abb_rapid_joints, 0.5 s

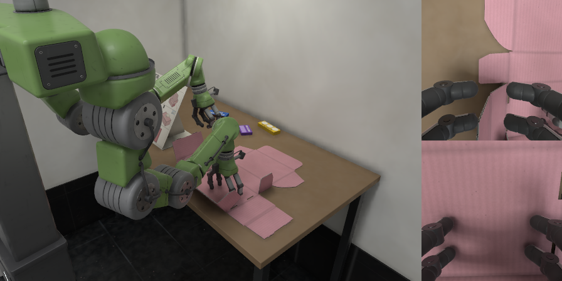R joints -15 -6 54 54 135 126 -114, 508 -85 797, 2 0 -100, -10 -99 0, 81, tips 18 -48 147, 18 49 146, -18 45 146, -18 -50 146. L joints 0 27 47 35 148 128 -137, 653 135 930, 10 -24 -97, -10 -97 23, 26, tips 18 21 131, 18 -21 131, -18 -21 131, -18 21 131. Torso joints 688. Base. Camera -217 -720 1541, 63 61 -49, 70 -72 0
T_ROB_R: MoveAbsJ [-14.8,-6.0,53.8,54.1,135.3,125.9,-113.7], vmax, fine, tool0;
T_ROB_R: g_MoveTo 80.8;
T_ROB_R: Set_thumb [18.4,-48.0,146.6];
T_ROB_R: Set_index [18.4,48.7,146.3];
T_ROB_R: Set_middle [-18.4,45.0,145.6];
T_ROB_R: Set_ring [-18.4,-50.2,145.8];
T_ROB_L: MoveAbsJ [-0.3,26.7,46.9,34.8,148.4,128.1,-136.6], vmax, fine, tool0;
T_ROB_L: g_MoveTo 25.9;
T_ROB_L: Set_thumb [18.1,21.0,130.8];
T_ROB_L: Set_index [18.4,-20.9,130.6];
T_ROB_L: Set_middle [-18.4,-21.3,130.7];
T_ROB_L: Set_ring [-18.4,20.6,130.7];
Set_torso [688.0];
Set_base [0.0,0.0,0.0];

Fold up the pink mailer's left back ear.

T_ROB_R: MoveAbsJ [-14.3,-6.9,52.3,54.8,136.7,124.0,-112.8], vmax, fine, tool0;
T_ROB_R: g_MoveTo 79.7;
T_ROB_R: Set_thumb [18.4,-47.9,146.2];
T_ROB_R: Set_index [18.4,47.6,146.3];
T_ROB_R: Set_middle [-18.4,58.2,147.0];
T_ROB_R: Set_ring [-18.4,-41.8,147.3];
T_ROB_L: MoveAbsJ [-4.7,35.5,28.3,30.9,151.6,107.9,-125.1], vmax, fine, tool0;
T_ROB_L: g_MoveTo 25.7;
T_ROB_L: Set_thumb [18.1,21.1,130.8];
T_ROB_L: Set_index [18.4,-20.7,130.5];
T_ROB_L: Set_middle [-18.4,-21.4,130.6];
T_ROB_L: Set_ring [-18.4,20.8,130.6];
Set_torso [687.0];
Set_base [0.0,-0.1,0.0];
